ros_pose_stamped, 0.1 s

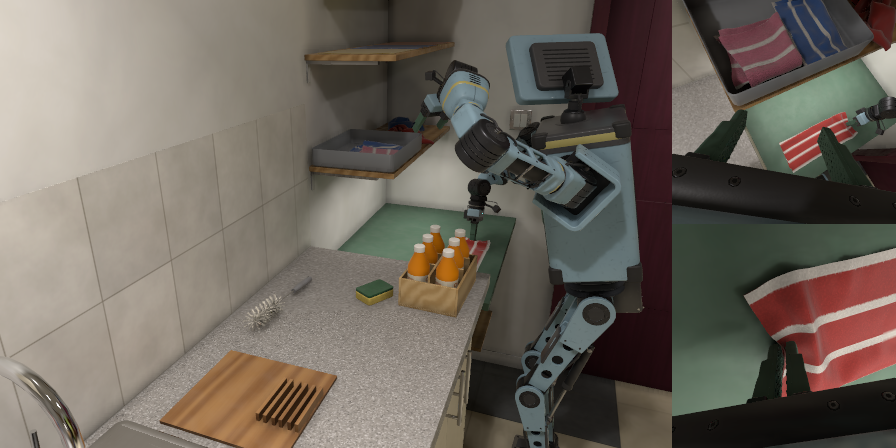R 359 -307 815, 0 27 -96, 1 96 27, 7. L 443 142 1349, 51 -39 -76, -61 -79 0, 81. Base. Camera 22 1726 1659, 40 -84 -36, -91 -42 -2
right_pose: {position: {x: 0.3587, y: -0.3068, z: 0.8152}, orientation: {x: 0.008, y: 0.991, z: 0.137, w: 0.001}}
right_gripper: {position: 0.0067}
left_pose: {position: {x: 0.4426, y: 0.1425, z: 1.3493}, orientation: {x: 0.889, y: -0.302, z: 0.326, w: 0.111}}
left_gripper: {position: 0.0809}
base: {forward: 0.0000, left: 0.0000, turn_left: 0.000}

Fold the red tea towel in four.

right_pose: {position: {x: 0.3594, y: -0.3039, z: 0.8192}, orientation: {x: 0.008, y: 0.991, z: 0.137, w: 0.001}}
right_gripper: {position: 0.0073}
left_pose: {position: {x: 0.4430, y: 0.1427, z: 1.3491}, orientation: {x: 0.889, y: -0.302, z: 0.326, w: 0.111}}
base: {forward: -0.0001, left: 0.0000, turn_left: 0.000}
